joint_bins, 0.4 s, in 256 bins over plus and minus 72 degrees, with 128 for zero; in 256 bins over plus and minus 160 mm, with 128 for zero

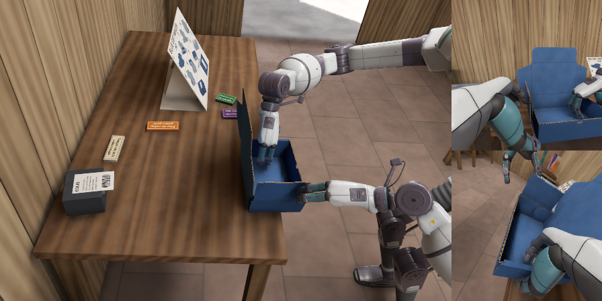R joints 77 44 -55 104 77 -72 -29, 678 -122 804, -3 -10 -99, 25 96 -11, 37, tips 20 26 153, 30 83 153, 6 84 154. L joints 29 50 -21 143 12 -57 77, 574 143 898, 37 -51 -78, -93 -21 -30, 84, tips 22 -5 153, 30 -110 154, 5 -110 154. Torso joints 413. Base. Camera 900 818 1673, -6 -74 -67, -100 2 7

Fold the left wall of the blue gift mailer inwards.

128 128 128 128 128 128 128 47 128 128 128 128 128 128 128 128 128 132 135 122 119 123 156 115 149 128 126 128 128 132 128 128 131 128 128 128 128 128
